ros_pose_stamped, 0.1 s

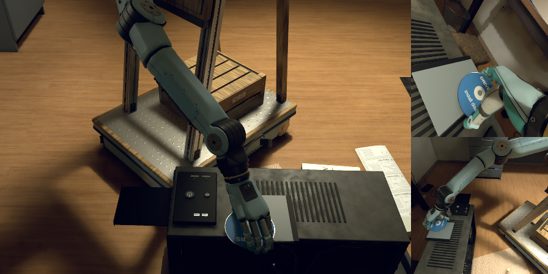R 524 771 517, 4 0 -100, 21 98 1, 96, tips 16 -20 118, 21 111 122, 4 111 123, -13 106 121, -28 103 103. Camera 1060 1170 1367, -52 -55 -65, -73 69 1
pose: {position: {x: 0.5244, y: 0.7708, z: 0.5171}, orientation: {x: 0.104, y: 0.994, z: 0.004, w: 0.018}}
gripper: {position: 0.0960}
thumb: {thumb_x: 0.0158, thumb_y: -0.0203, thumb_z: 0.1179}
index: {index_x: 0.0211, index_y: 0.1109, index_z: 0.1219}
middle: {middle_x: 0.0040, middle_y: 0.1107, middle_z: 0.1231}
ring: {ring_x: -0.0126, ring_y: 0.1056, ring_z: 0.1210}
little: {little_x: -0.0283, little_y: 0.1028, little_z: 0.1029}

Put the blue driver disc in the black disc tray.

pose: {position: {x: 0.5272, y: 0.7664, z: 0.5374}, orientation: {x: 0.113, y: 0.993, z: 0.003, w: 0.017}}
thumb: {thumb_x: 0.0154, thumb_y: -0.0186, thumb_z: 0.1185}
index: {index_x: 0.0210, index_y: 0.1069, index_z: 0.1231}
middle: {middle_x: 0.0040, middle_y: 0.1106, middle_z: 0.1231}
ring: {ring_x: -0.0124, ring_y: 0.1042, ring_z: 0.1213}
little: {little_x: -0.0285, little_y: 0.1036, little_z: 0.1024}
